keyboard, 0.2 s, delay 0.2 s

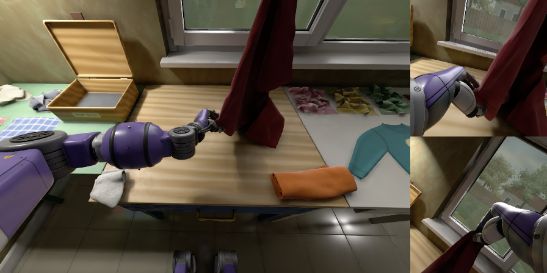R 155 -28 407, -11 85 52, -19 -53 83, 0, tips 16 39 125, 19 53 126, 4 49 126, -12 47 122. L 58 392 363, 70 64 30, 29 13 -95, 34, tips 15 -21 125, 21 -73 126, 4 -67 126, -13 -70 122. Base. Head 0 53. Camera 1294, 0 80 61, 100 0 0

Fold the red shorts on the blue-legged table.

L> x17 thumb 0 -3 0 index 0 4 0 middle 0 4 0 ring 0 4 0
